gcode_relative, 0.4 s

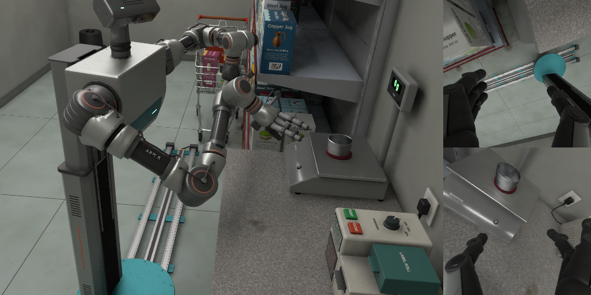R 605 79 212, 74 19 -65, 58 -67 47, 105, tips 0 -63 145, 23 102 129, 0 61 147, -23 102 129. L 327 392 186, 0 0 -100, -25 -97 0, 106, tips 0 63 145, 23 -61 146, 0 -60 146, -23 -61 146. Base. Camera 694 -1201 855, -21 85 -49, 96 27 5

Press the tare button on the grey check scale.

M2
